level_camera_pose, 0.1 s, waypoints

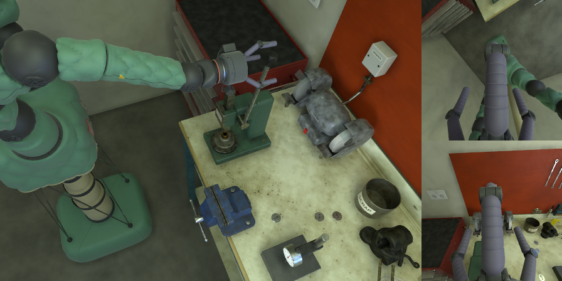R 180 607 654, 92 9 37, 36 -50 -79, 102. L -220 468 767, 0 100 0, 37 0 -93, 102. Camera 2022, 2 84 54, 100 -2 0
R545652414592509537536450421102 L445617442500600500537500407102

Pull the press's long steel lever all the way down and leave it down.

R547651415593509536536451421062
